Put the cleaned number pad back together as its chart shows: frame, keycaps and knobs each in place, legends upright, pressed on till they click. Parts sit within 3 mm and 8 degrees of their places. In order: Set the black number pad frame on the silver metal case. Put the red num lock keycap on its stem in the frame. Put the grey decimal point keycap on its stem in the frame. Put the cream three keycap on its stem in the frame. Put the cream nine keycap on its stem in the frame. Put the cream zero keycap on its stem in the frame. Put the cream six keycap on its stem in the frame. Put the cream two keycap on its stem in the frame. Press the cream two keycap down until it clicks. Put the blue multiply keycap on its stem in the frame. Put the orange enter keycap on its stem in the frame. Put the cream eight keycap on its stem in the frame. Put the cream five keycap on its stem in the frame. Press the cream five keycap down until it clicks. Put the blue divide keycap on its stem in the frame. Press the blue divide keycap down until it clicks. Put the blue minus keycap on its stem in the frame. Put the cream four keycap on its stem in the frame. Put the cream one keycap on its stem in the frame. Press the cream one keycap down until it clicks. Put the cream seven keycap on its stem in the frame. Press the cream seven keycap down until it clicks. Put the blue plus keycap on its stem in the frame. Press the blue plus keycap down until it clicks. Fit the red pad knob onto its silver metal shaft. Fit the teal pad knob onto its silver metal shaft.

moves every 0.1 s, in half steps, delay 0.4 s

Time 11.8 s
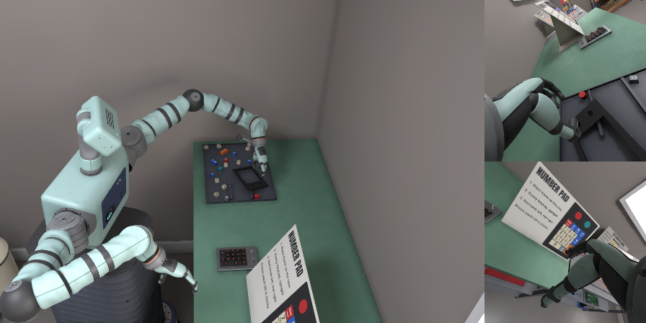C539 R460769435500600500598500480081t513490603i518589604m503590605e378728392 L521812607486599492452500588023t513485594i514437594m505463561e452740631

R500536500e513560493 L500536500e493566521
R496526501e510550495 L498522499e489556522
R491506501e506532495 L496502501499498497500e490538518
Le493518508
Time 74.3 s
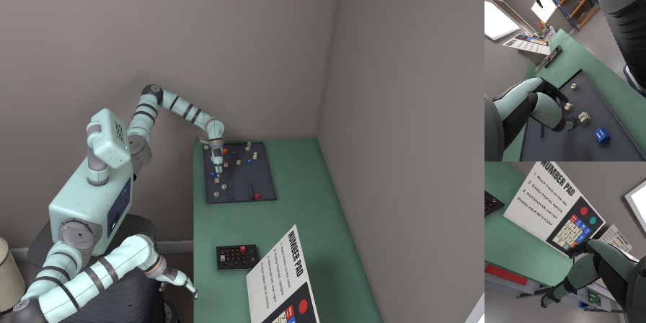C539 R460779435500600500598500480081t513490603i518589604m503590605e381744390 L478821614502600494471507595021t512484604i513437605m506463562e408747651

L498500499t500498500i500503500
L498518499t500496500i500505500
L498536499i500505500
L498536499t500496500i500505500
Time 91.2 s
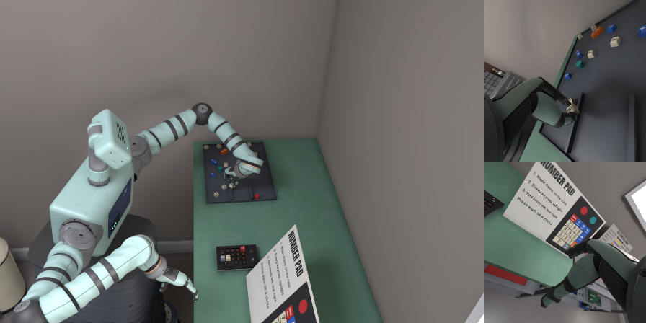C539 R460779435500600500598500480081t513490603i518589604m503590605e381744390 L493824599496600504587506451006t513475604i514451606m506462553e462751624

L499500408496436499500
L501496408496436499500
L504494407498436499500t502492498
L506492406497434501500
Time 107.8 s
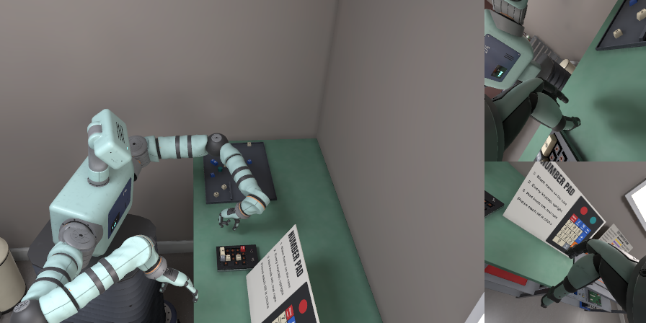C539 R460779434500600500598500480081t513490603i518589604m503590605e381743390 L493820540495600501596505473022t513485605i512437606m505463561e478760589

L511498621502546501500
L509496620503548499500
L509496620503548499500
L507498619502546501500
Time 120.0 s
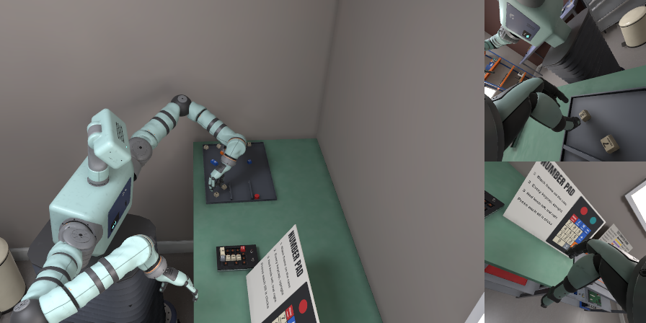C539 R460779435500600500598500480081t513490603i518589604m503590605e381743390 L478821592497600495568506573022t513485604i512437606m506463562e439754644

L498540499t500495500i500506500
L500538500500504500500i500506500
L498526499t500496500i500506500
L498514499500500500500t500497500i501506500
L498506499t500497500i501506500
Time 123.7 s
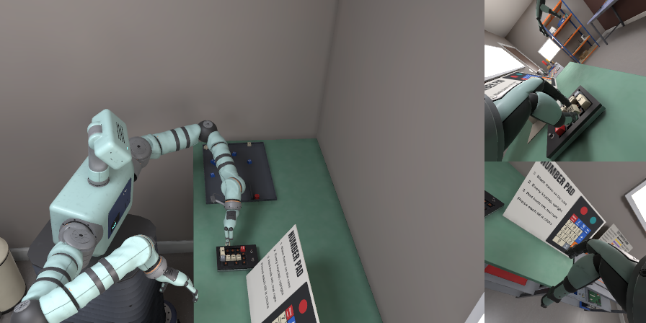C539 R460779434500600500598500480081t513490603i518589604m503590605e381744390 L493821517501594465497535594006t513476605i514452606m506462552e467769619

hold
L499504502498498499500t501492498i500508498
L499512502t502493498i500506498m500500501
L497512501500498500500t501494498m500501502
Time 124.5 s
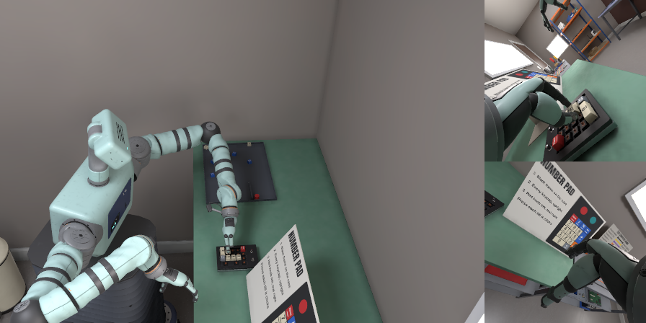C539 R460779434500600500598500480081t513490603i518589604m503590605e381744390 L494822511504592462491539592006t514476605i513452606m506462552e470767615

Lt499496499m500500502
Li500504499
hold
Lt500497499i500503499
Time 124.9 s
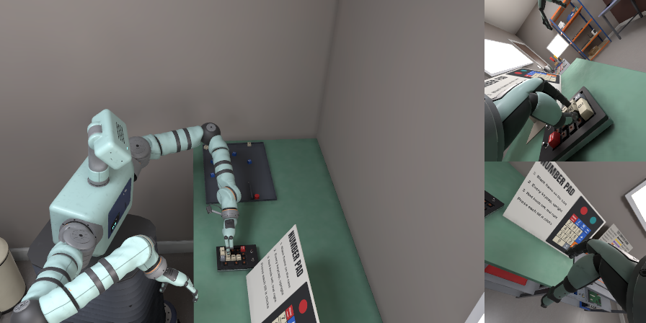C539 R460779434500600500598500480081t513490603i518589604m503590605e381744390 L494824511504592462490539592006t514476604i514451606m506463556e470768615

Lt500499500i500501500
Lt500501500i500499500
Lt500502500i500499500
Lt500503500i500498500
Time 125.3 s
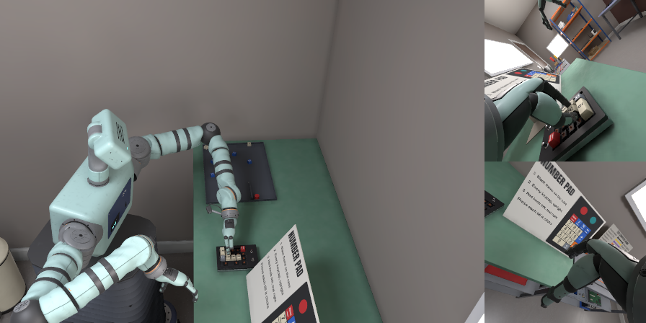C539 R460779434500600500598500480081t513490603i518589604m503590605e381744390 L494824511504592462490539592006t513476604i513451606m506463557e470768615

Lt500504500i500498500
Lt500506500i499496499
Lt500507500
Lt500507501
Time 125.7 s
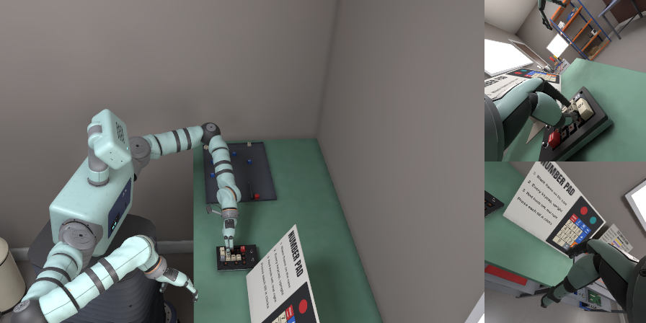C539 R460779434500600500598500480081t513490603i518589604m503590605e381744390 L494824511504592462490538592008t513477604i513450606m506463558e470768615

L497498501t500508501i500499500
Lt500508501
Lt500509501
L497500501
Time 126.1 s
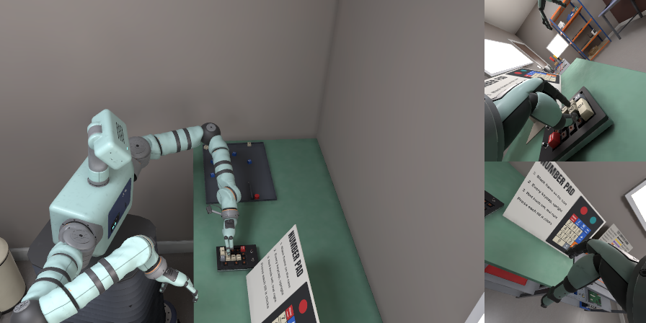C539 R460779434500600500598500480081t513490603i518589604m503590605e381744390 L494824511504592462490538592010t514478604i513447605m506463558e470768615

Lt500510501
L496498501503500499500
L496492501506500500500t500510501
L497484501514500502500t500511501
L507480490524502503500e518440455
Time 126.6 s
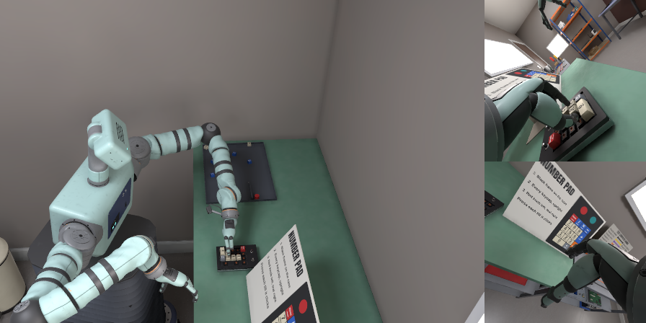C539 R460779434500600500598500480081t513490603i518589604m503590605e381744390 L494824511504592462490538592012t514479604i513446605m506463558e470768614

L515480478529502503500t500498500i500497500m500500501e522438436
L512486483521500500500t499491500m500500502e514464456
Lt499489500i500498500
Lm500500502
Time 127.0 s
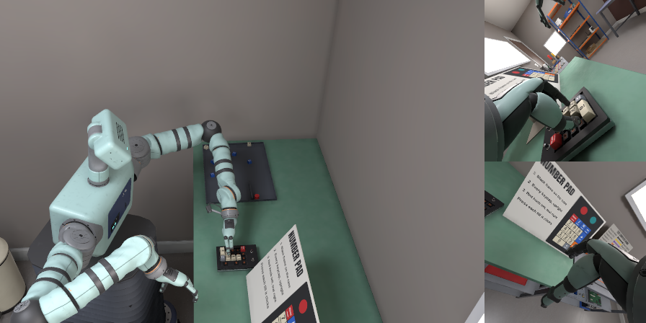C539 R460779434500600500598500480081t513490603i518589604m503590605e381744390 L493823511504594467490533594020t514487605i513446605m506463558e471762612

hold
Lt500498500m499500502
hold
L494496498i500501500m500500502
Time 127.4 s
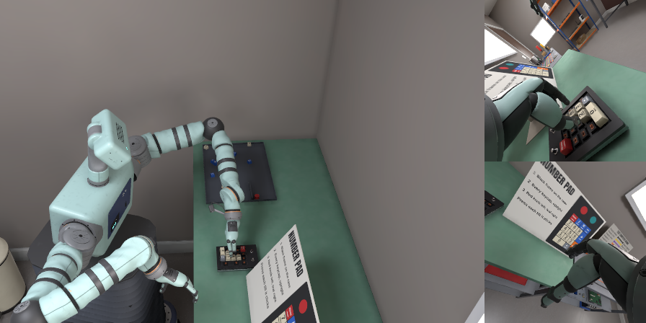C539 R460779434500600500598500480081t513490603i518589604m503590605e381743390 L496821508502598481490519598016t513482605i513443605m506463559e474754604

L490496493
L486498491499500502500m500500501
L487500494
L492506498
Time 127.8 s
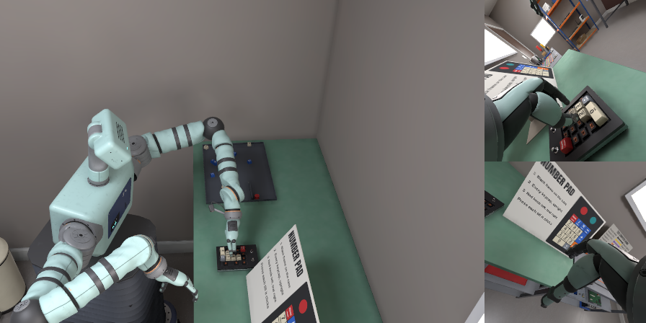C539 R460779435500600500598500480081t513490603i518589604m503590605e381743390 L496821508502598481490519598012t513478605i513443605m505463561e474754604

L496510499
L497512501
L497516501
L499518502
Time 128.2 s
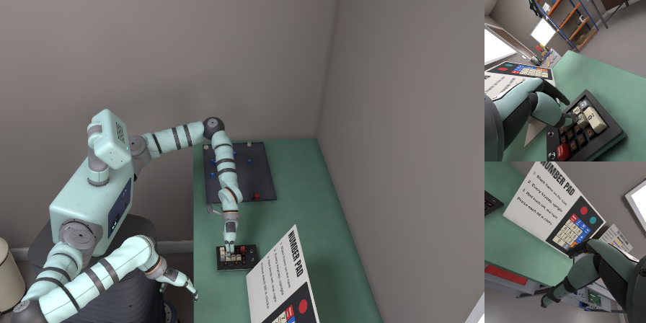C539 R460779434500600500598500480081t513490603i518589604m503590605e381743390 L494821507501598481490519598012t513478605i513444605m505464562e474753602

hold
L501516498
L501516498498500499500t500504501
L499516497t499504501
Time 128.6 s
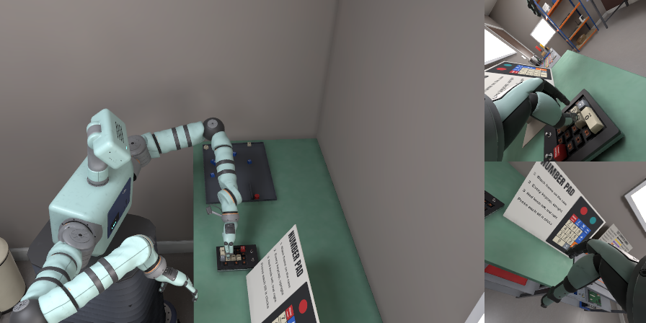C539 R460779435500600500598500480081t513490603i518589604m503590605e381743390 L494822506502598481490519598010t513476604i513444605m505464562e475753601

hold
Lt499504502
Lt499505502
L500518500
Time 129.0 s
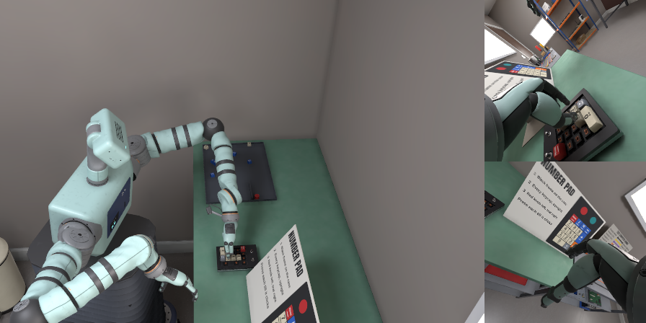C539 R460779435500600500598500480081t513490603i518589604m503590605e381744390 L494822507502598481490519598009t513475604i513444605m505464562e475754601

L500520500
Lt499506502
hold
L501520498
Lt499507501
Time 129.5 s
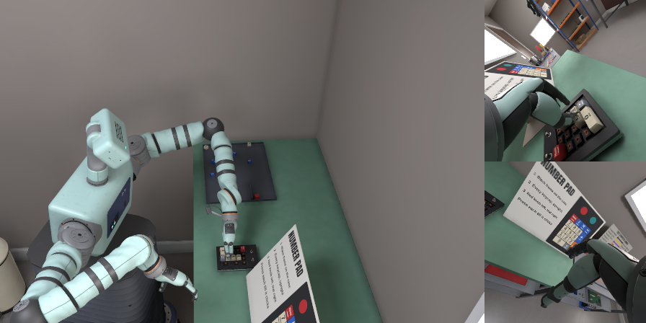C539 R460779435500600500598500480081t513490603i518589604m503590605e381744390 L493822507502598481490519598009t513476604i513444605m505464562e475753601

Lt499507501
Lt499507501
L500512500t499513501i500495500
L500500500t499516501i500493500
L499486502t499517501
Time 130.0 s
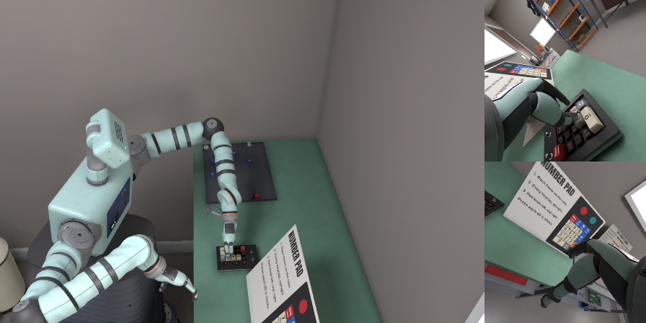C539 R460779435500600500598500480081t513490603i518589604m503590605e381744390 L493822507502598481490519598010t513476605i513444605m505464562e475753601

L497474503t498516500
L494476513t499504500
L490490526500502500500t501495499
L485500548500508500500t501492500
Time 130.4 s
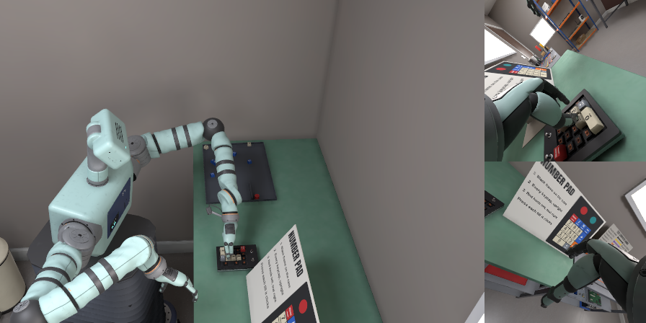C539 R460779434500600500598500480081t513490603i518589604m503590605e381744390 L494822506502598481490519598015t513479604i513440605m505463562e475753601

L482504572502512501500
L481502590502516501500t500496500
L482500599502520501500
L483500602504524501500
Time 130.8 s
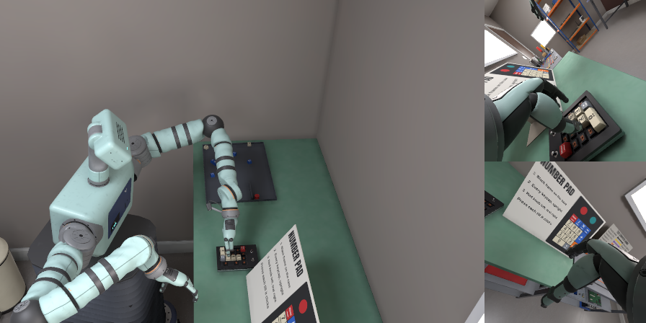C539 R460779434500600500598500480081t513490603i518589604m503590605e381743390 L493819509502598481491519598028t512491605i513437605m505463562e473751605

L486500600504528501500
L490498600504530501500
L493498598504534501500
L497498597503538499500
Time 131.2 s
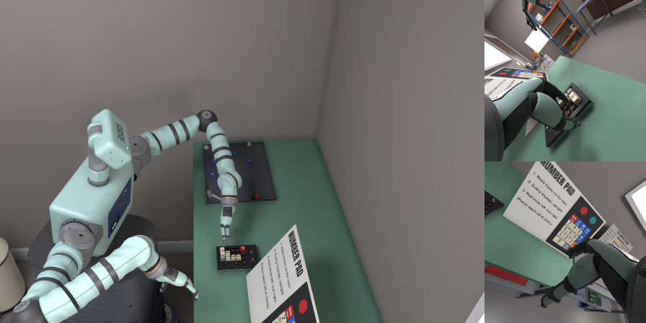C539 R460779435500600500598500480081t513490603i518589604m503590605e381743390 L490820527500598482502518598022t513485605i513437605m505463562e465756621

L499498598503540499500
L502498597504544501500
L506498596504546499500
L510498597504550499500
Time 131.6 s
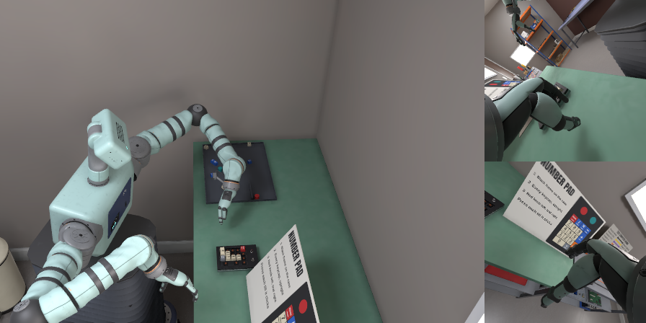C539 R460779435500600500598500480081t513490603i518589604m503590605e381743390 L487820550497599485524516596022t513485605i513437605m505463562e455758633

L512498596504554499500
L513498594504556499500
L517498593504560499500e527492475
L521498594505564497500e530486470
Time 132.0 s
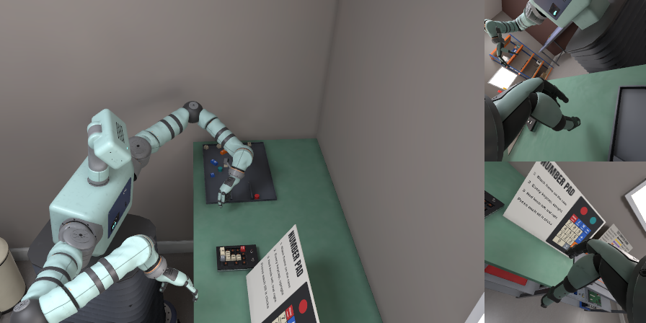C539 R460779435500600500598500480081t513490603i518589604m503590605e381743390 L488820571494599487554514583022t513485605i513437605m505463562e451757636

L522498593505568497500
L524498591505570497500
L529496590503572497500
L532496592503576497500
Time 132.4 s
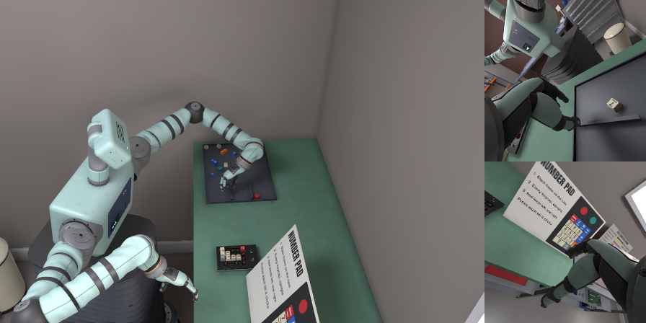C539 R460779435500600500598500480081t513490603i518589604m503590605e381743390 L491820593491599492584512553022t513484605i513437605m505463562e454756633

L534496592504580495500
L537496591504584495500
L541496592503586497500
L541496586501584496500
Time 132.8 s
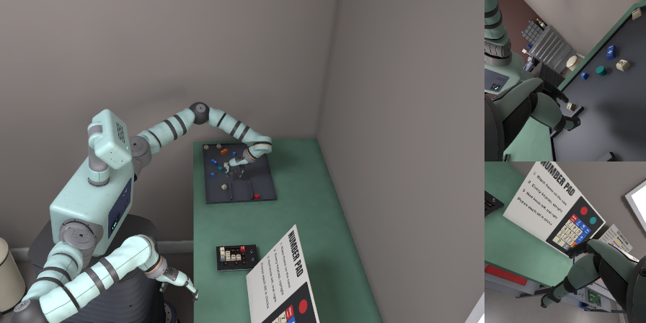C539 R460779435500600500598500480081t513490603i518589604m503590605e381744390 L497820614491600497599510504022t513485605i513437605m505463562e459752628

L539498577501580496500
L533500563501566496500
L522500543501546496500
L511498524503526497500
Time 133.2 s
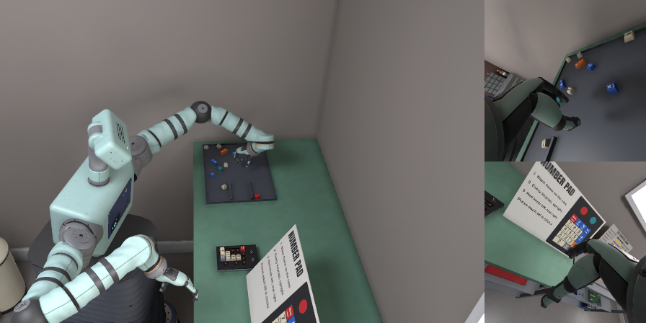C539 R460779435500600500598500480081t513490603i518589604m503590605e381744390 L506820634493600502583507445022t513485605i513437605m505463562e460749625

L503496509503512499500
L499496502
hold
hold
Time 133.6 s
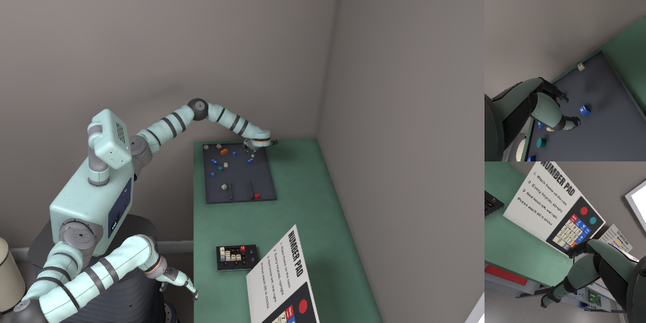C539 R460779435500600500598500480081t513490603i518589604m503590605e381744390 L513821648497600504548505412022t513485605i513437605m505463562e457749629

L498520499501498498500t500495500i500505500
L497540501
L497536501t500495500i500505500
L498526499t500495500i500505500
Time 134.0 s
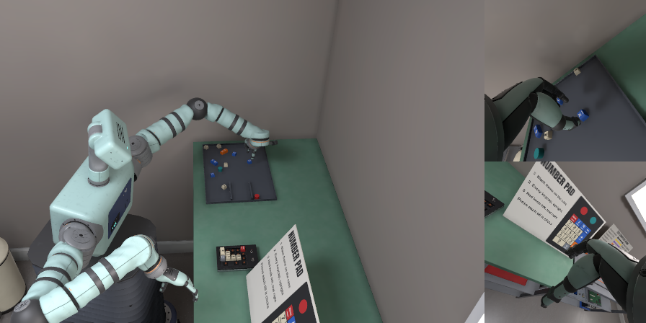C539 R460779435500600500598500480081t513490603i518589604m503590605e381744390 L514821649497600505543506410022t513485605i513437605m505463562e456749629

L498514499t500495500i500505500
L498504499t500495500i500505500
Lt500495500i500506500
Lt500495500i500506500
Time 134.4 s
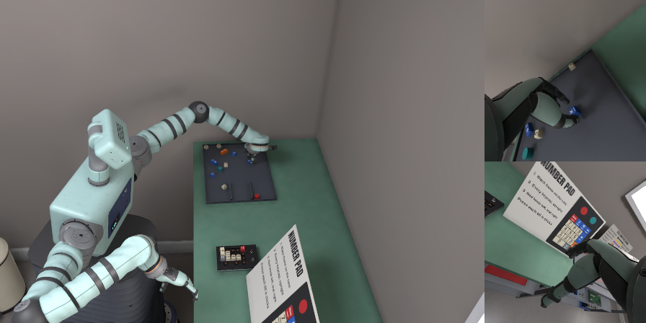C539 R460779435500600500598500480081t513490603i518589604m503590605e381744390 L514829649498600505544506410015t513480605i513442605m505463562e458752629

Lt500494500i500504500
L498496499500498500500t500496498i500504498
Lt501492497i502508497m500500498
Lt501492497i502509497m500500497
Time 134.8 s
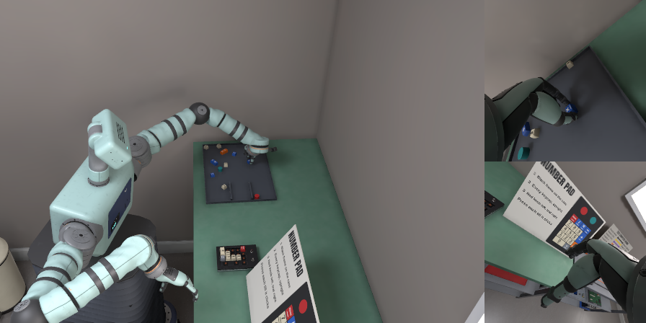C539 R460779435500600500598500480081t513490603i518589604m503590605e381744390 L514830649498600505544506410007t513475605i513447606m505463562e458753629

Lt501491497
Li501509497m500500497
Lm500500497
L498488499
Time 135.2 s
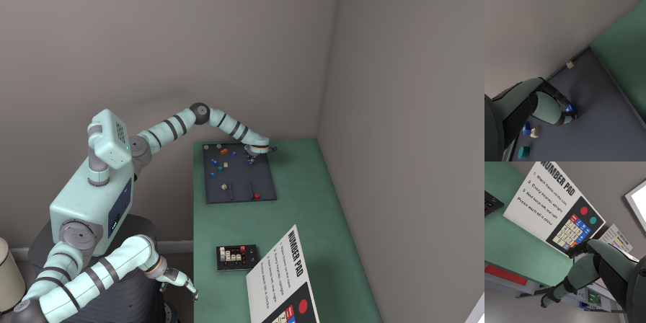C539 R460779435500600500598500480081t513490603i518589604m503590605e381744390 L514830649498600505545506411005t513473605i513449605m505463562e459754628

L498480499
L496476499m500500497
L495474496
L489478482500490500500
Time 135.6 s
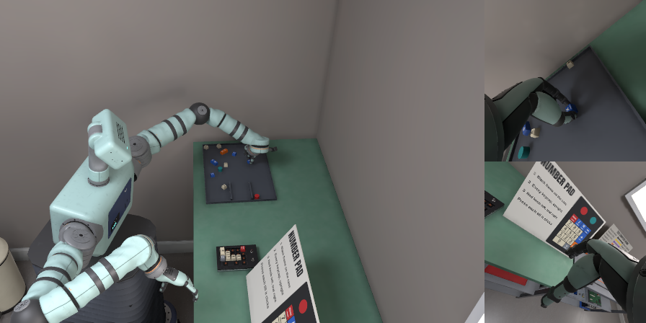C539 R460779435500600500598500480081t513490603i518589604m503590605e381744390 L514830649498600505545506411005t513473604i514449605m505463558e459754628

L482486463500478500500t501491498m500500498
L472492435500462500500
L463496409500448500500
L459498395499442502500
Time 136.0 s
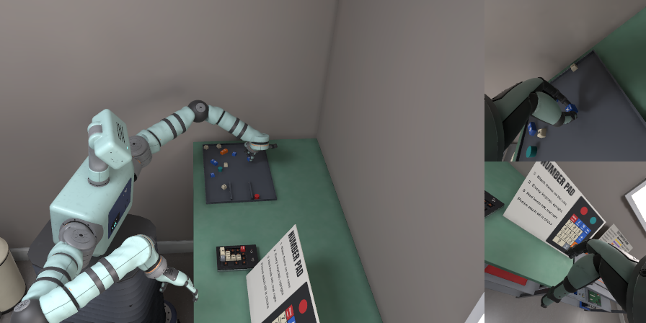C539 R460779435500600500598500480081t513490603i518589604m503590605e381744390 L513825649498600505546506411005t513473604i513449605m505463555e457751629

L461498390497438501500
L465498389497436501500
L468498387497436501500
L472498389497434501500
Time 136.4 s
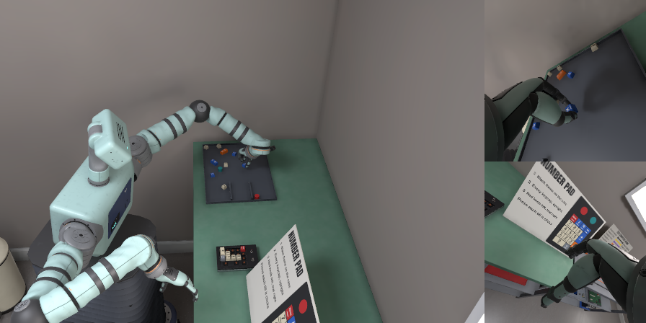C539 R460779435500600500598500480081t513490603i518589604m503590605e381744390 L507824632497600505572505430005t513473605i513449605m505463553e459750627

L475498390497434501500
L480498389497436501500
L484496388497436501500
L489498388497434501500
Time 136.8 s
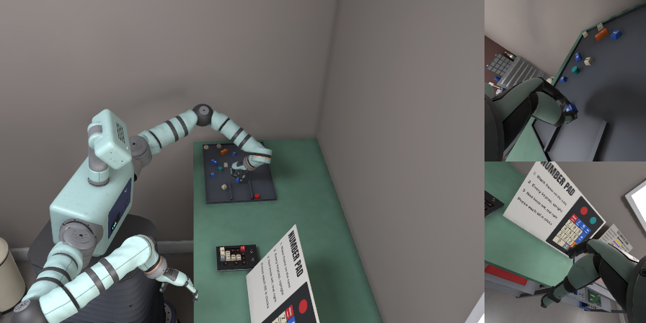C539 R460779435500600500598500480081t513490603i518589604m503590605e381744390 L500824608496600502596505471005t513473605i513449605m505463553e462752623

L493498387496434501500
L497496386496436501500e510528488
L501494387498436499500
L506488387496434499500
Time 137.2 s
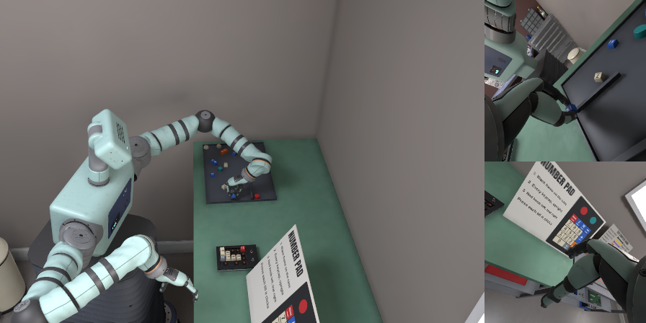C539 R460779435500600500598500480081t513490603i518589604m503590605e381744390 L496824583495600500598505520005t513473605i513449605m505463553e464758622

L509482388496434499500
L516482388496434499500
L518488386496434499500
L522492388496436499500
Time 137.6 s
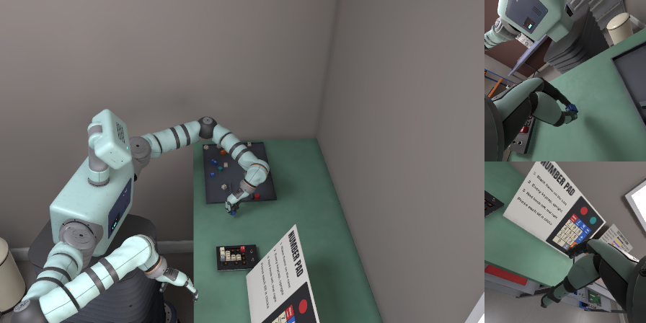C539 R460779435500600500598500480081t513490603i518589604m503590605e381744390 L496824558495600498577505563005t513473605i513449605m505463553e467765620

L526496389496438499500
L527500398497442497500
L526500410497448497500
L518500434497462497500
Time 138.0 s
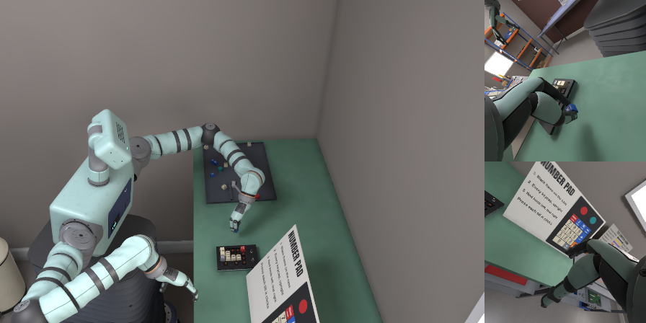C539 R460779435500600500598500480081t513490603i518589604m503590605e381744390 L500821533497600496538505592005t513473605i513449605m505463553e470768614

L513500458497476497500
L506498481496488499500
L501498496498496499500
hold
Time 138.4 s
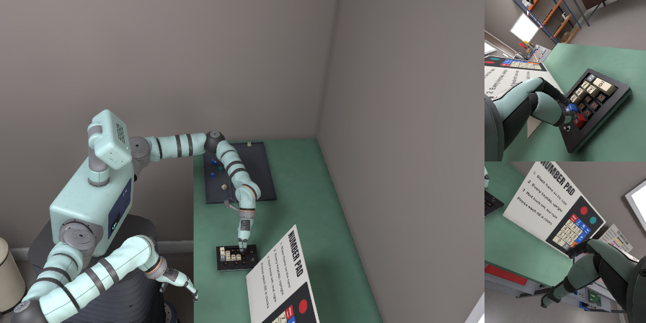C539 R460779434500600500598500480081t513490603i518589604m503590605e381744390 L506822511499600495498505600005t513473605i513449605m505463553e475769603

hold
hold
hold
L497498503
